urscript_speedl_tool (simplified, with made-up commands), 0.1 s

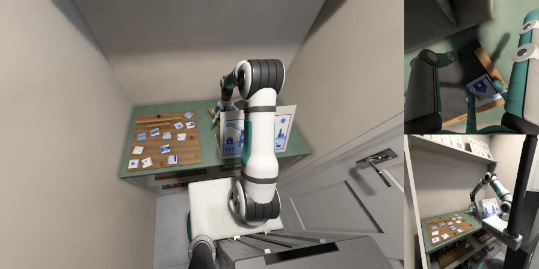R 155 711 630, 4 99 -11, -42 12 90, 95, tips 0 -55 147, 113 -37 129, 33 44 146, -33 45 147, -113 -37 129. Base. Head -8 56. Camera 778, 0 83 56, 100 0 0

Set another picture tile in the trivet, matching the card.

speedl(in_tool([-0.036, 0.004, 0.043, 0.00, 0.00, 0.00]), a=5)
rq_move(126)
set_thumb([0.000, 0.000, 0.000])
set_index([0.000, 0.000, 0.000])
set_middle([0.000, 0.000, 0.000])
set_ring([0.000, 0.000, 0.000])
set_little([0.000, 0.000, 0.000])
set_base([0.000, 0.000, 0.00])
set_head([0.00, 0.00])
